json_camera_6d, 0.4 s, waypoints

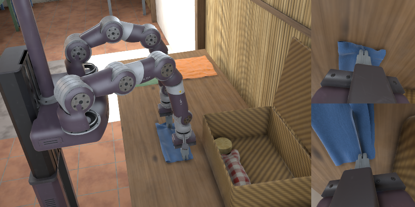R 131 235 1451, 9 83 55, 98 -18 10, 2. L 70 108 1657, 9 83 55, 98 -17 10, 2. Base. Camera 1011, -8 -84 -54
{"right": {"position": [0.131, 0.235, 1.451], "rotation": [-0.178, -0.532, 0.828, 0.979, -0.177, 0.097], "gripper": 0.002}, "left": {"position": [0.070, 0.108, 1.657], "rotation": [-0.172, -0.529, 0.831, 0.981, -0.166, 0.098], "gripper": 0.002}, "base": [0.000, 0.000, 0.000]}

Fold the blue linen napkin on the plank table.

{"right": {"position": [0.133, 0.236, 1.450], "rotation": [-0.178, -0.531, 0.829, 0.981, -0.161, 0.108], "gripper": 0.017}, "left": {"position": [0.074, 0.107, 1.658], "rotation": [-0.173, -0.526, 0.833, 0.983, -0.151, 0.108], "gripper": 0.017}, "base": [0.000, 0.000, 0.000]}
